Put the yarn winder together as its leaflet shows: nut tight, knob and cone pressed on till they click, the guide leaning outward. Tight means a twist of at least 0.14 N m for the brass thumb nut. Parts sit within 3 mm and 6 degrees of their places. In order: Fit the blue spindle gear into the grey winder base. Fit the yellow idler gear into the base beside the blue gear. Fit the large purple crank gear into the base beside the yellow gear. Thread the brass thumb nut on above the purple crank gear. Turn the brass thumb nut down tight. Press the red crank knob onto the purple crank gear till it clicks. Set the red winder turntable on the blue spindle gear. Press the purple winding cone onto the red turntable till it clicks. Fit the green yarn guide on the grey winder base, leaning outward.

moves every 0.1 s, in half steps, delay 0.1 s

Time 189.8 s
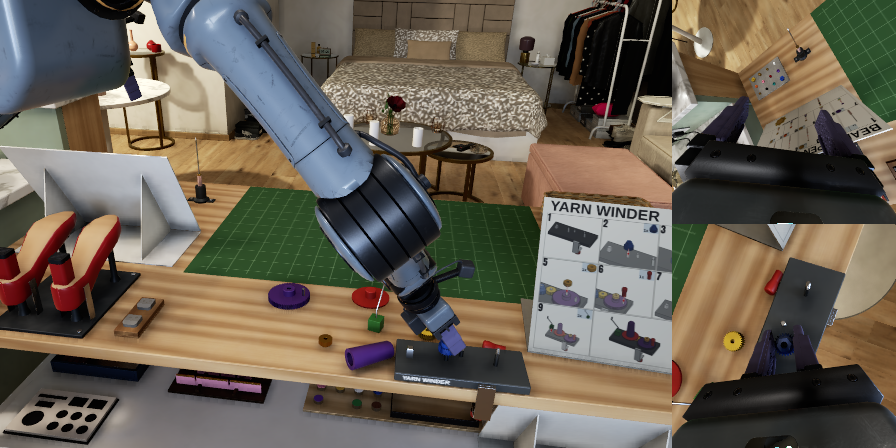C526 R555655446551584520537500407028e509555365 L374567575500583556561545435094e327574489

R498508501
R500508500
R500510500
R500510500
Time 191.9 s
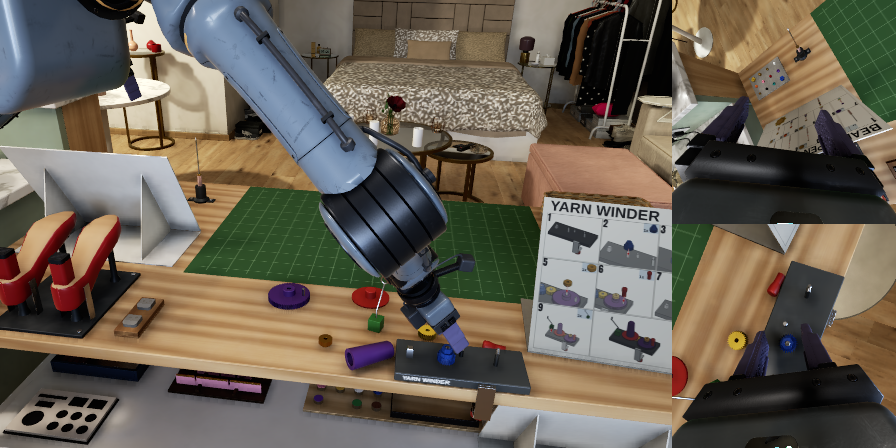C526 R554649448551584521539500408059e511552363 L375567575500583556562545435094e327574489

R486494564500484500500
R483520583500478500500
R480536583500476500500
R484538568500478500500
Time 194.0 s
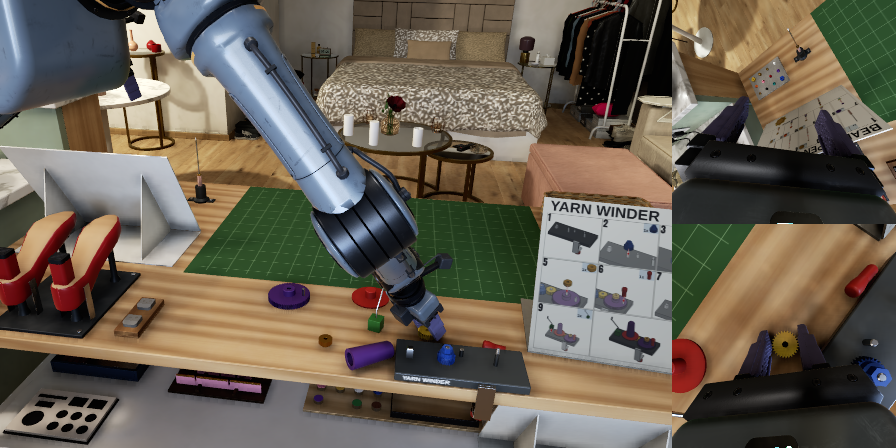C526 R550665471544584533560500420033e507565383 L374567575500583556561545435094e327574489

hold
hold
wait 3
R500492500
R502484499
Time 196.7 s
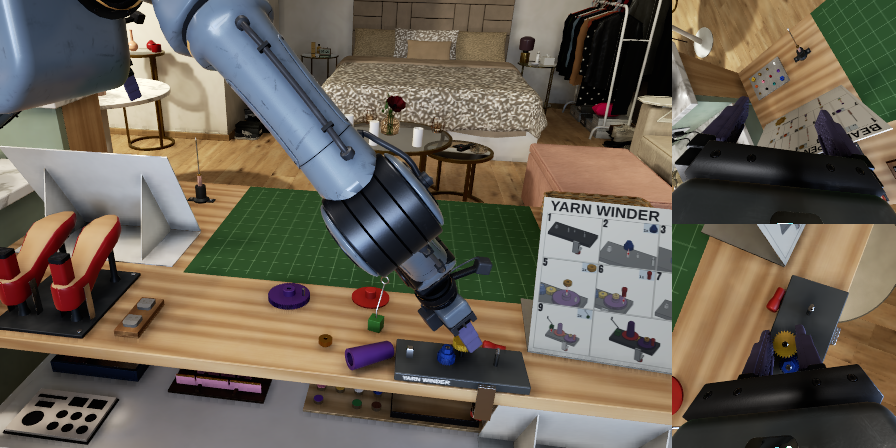C526 R562655449551584520537500407032e510556368 L374567575500583556561545435094e327574489

R500510500
R500508500
R500508500
R501510502
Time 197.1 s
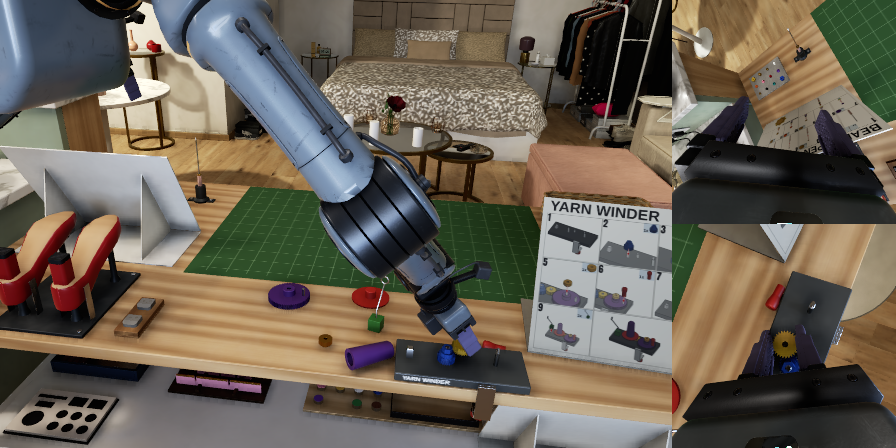C526 R562657449550584520537500407032e510557369 L374567575500583556561545435094e327574489

R501510502
R498508501
R500508500
R500510500
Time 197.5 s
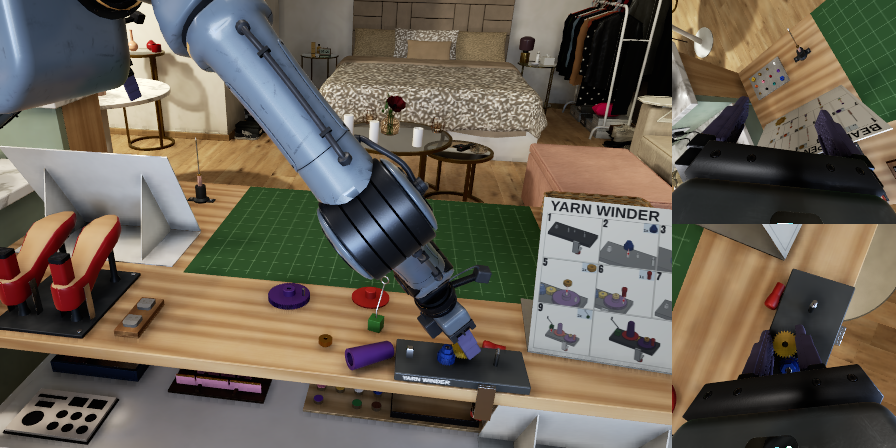C526 R562659449550584520537500407032e509558370 L374567575500583556561545435094e327574489

R500510500
R500506500500500500511
hold
R500500500
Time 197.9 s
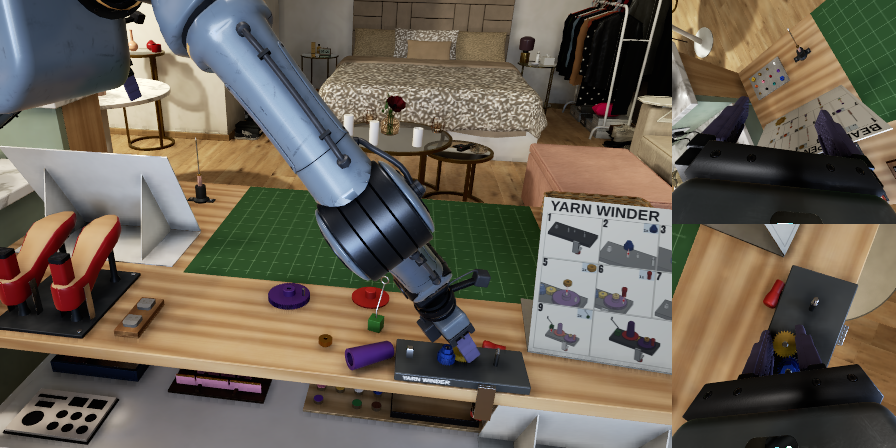C526 R562661449550584520537500407032e509559371 L374567575500583556561545435094e327574489

hold
hold
hold
hold
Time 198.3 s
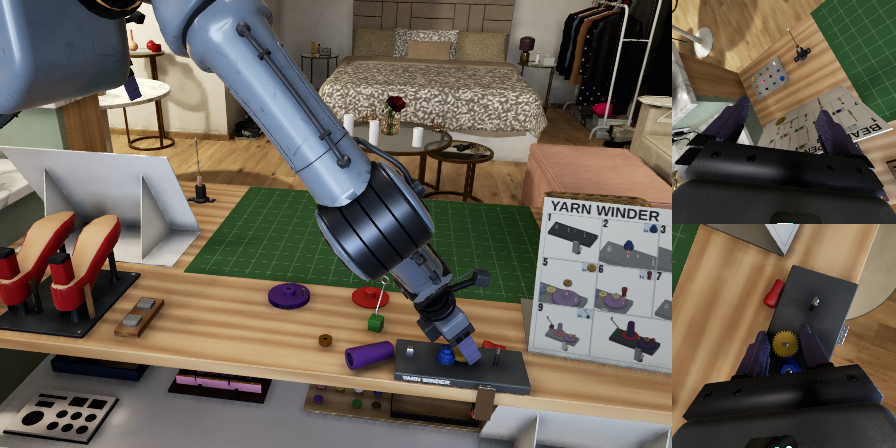C526 R562661449550584520537500407043e509559371 L374567575500583556561545435094e327574489

hold
R500492500
R498480501500500500510
R495462504
R488452507
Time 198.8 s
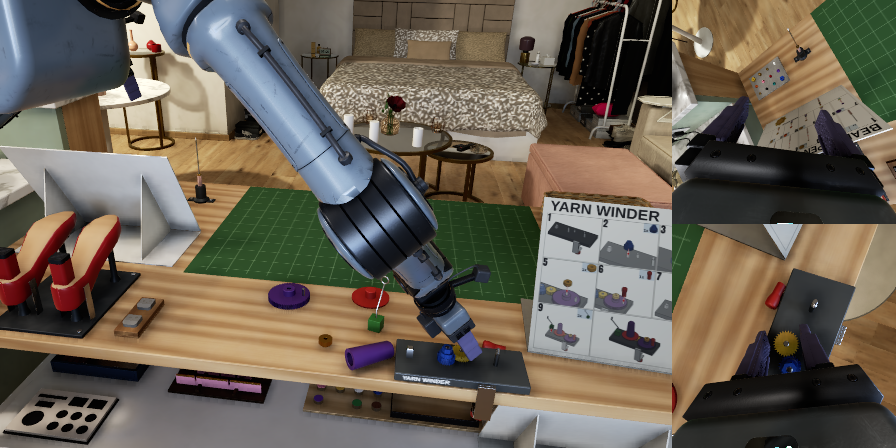C526 R562656450550584520537500407043e510557369 L374567575500583556561545435094e327574489

R469450519
R447454533500500497500
R426464544e490512503
R412474549500500497500e487522513
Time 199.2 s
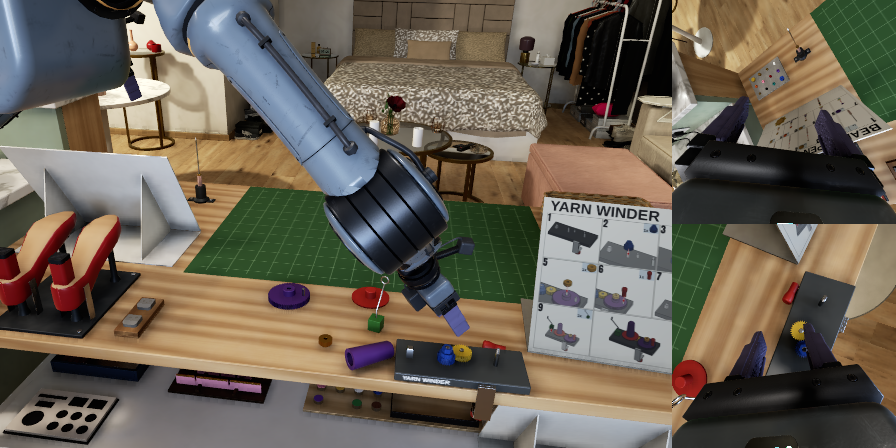C526 R551646456551583520537500407053e510555367 L374567575500583556562545435094e327574489

R404482548502500496500e493520520
R402486542502500496500
R397490533502500496500
R395496527
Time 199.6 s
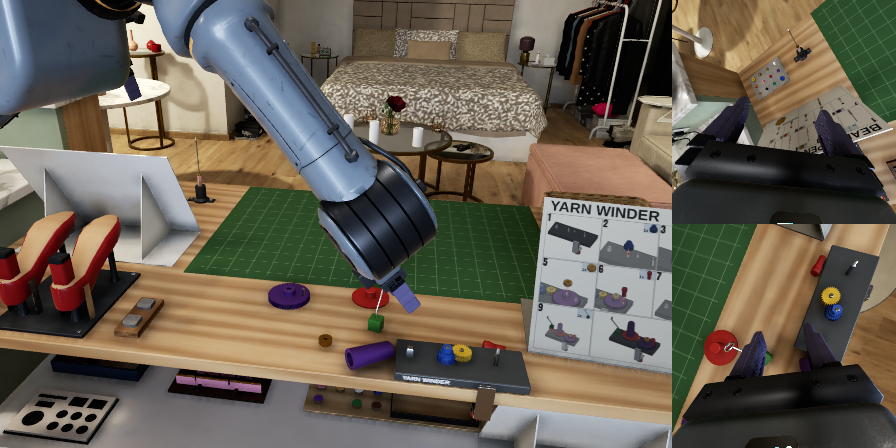C526 R531643465553582521537500407053e510559371 L374567575500583556561545435094e327574489

R400500531500500497500
R407500543502500496500
R419500562502500496500
R429504575500500497500
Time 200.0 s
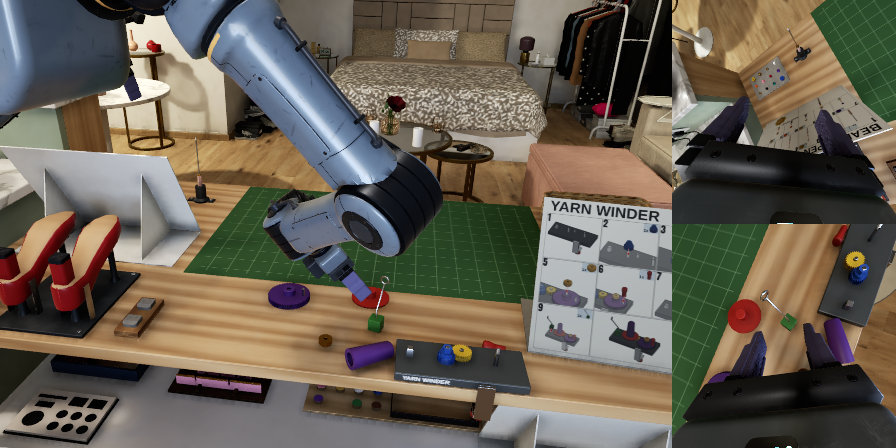C526 R508642476556580523537500407053e514562393 L374567575500583556561545435094e327574489

R427510576500500497500
R426518571500500497500
R424528563500500497500
R424536553500500497500
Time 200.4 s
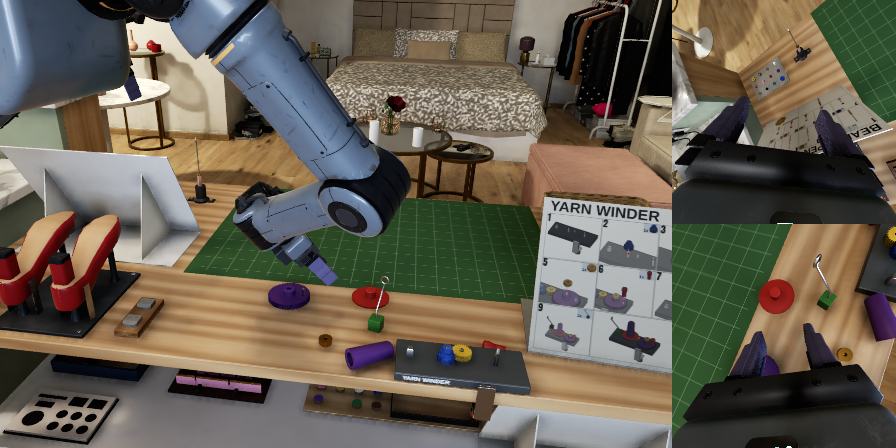C526 R493646492558578523537500407053e506568414 L374567575500582557561545435094e327574489

R430536543
R439532536502500499500e438524544
R457522523e453516531
R473512513502500499500e472508516
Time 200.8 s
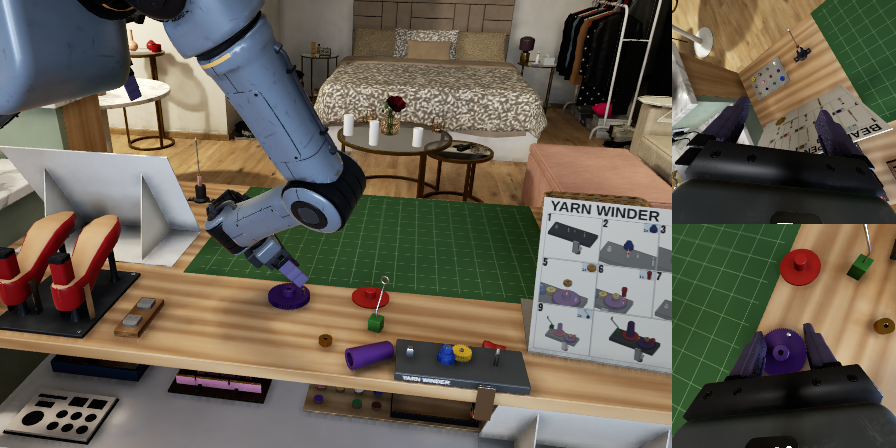C526 R479653501559577523537500407053e494573425 L374567575499582557561545435094e327574489

R492506506
R497502502
R500500500
hold
hold
